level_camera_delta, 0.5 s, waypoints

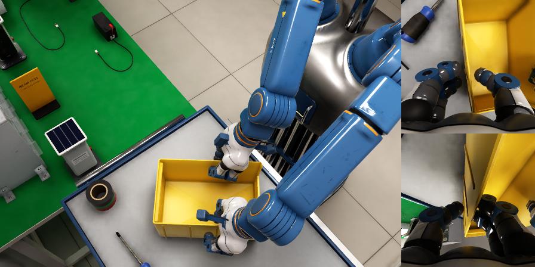R 47 844 374, -41 90 -12, 0 -13 -99, 12, tips 0 -18 115, 15 17 117, -15 17 117. L 39 844 225, -40 90 16, 11 -13 99, 19, tips 0 21 115, 15 -20 117, -15 -21 117. Camera 1913, 0 88 47, 100 0 0

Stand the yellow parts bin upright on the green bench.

R500500500500500500502t500499501i500501501m500501501 L500500500500500500489t500495499i500505499m500504499
